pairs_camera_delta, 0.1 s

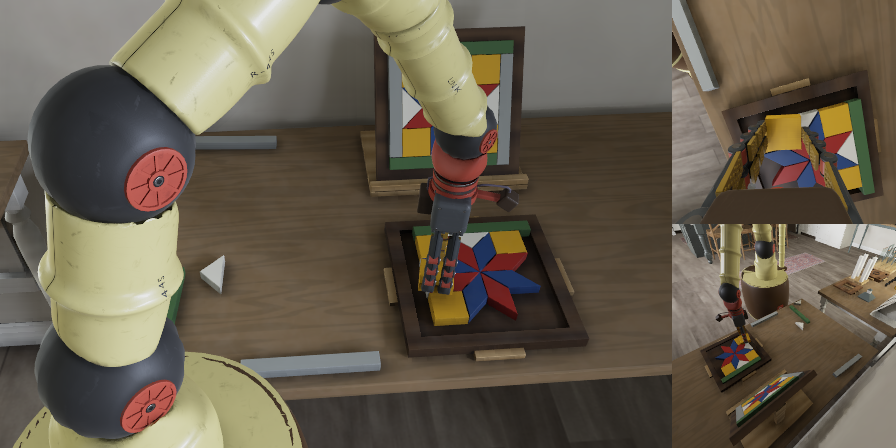R 166 70 1056, -2 71 70, 16 -69 71, 54. Base. Camera 870, 0 -72 -70

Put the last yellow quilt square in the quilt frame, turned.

position x=+55 y=+7 z=-5 rotation rx=-0.1 ry=-2.5 rz=-3.6 grip=-7 | base forward=+0 left=+0 turn_left=+0.0
